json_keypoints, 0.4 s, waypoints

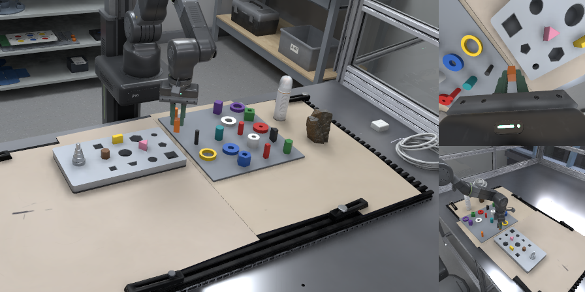R 595 -110 923, 0 0 -100, -48 -88 0, 17. Base. Camera 1816 -758 1732, -70 47 -54, 49 86 10
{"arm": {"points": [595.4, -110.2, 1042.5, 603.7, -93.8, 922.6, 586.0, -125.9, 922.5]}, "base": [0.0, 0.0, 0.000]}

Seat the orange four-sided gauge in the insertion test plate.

{"arm": {"points": [643.6, -248.8, 1052.3, 645.4, -238.9, 932.3, 641.6, -258.6, 932.3]}, "base": [-0.1, -0.1, 0.000]}
